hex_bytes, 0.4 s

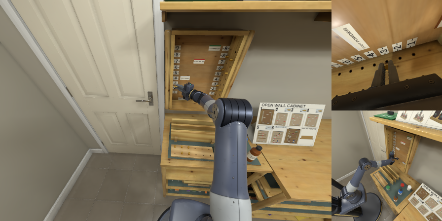R 90 394 729, -66 0 75, 1 100 1, 10. Base. Camera 1563, 0 65 76, 100 0 0

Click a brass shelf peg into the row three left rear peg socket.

8887E99247FF80E800FED800800800
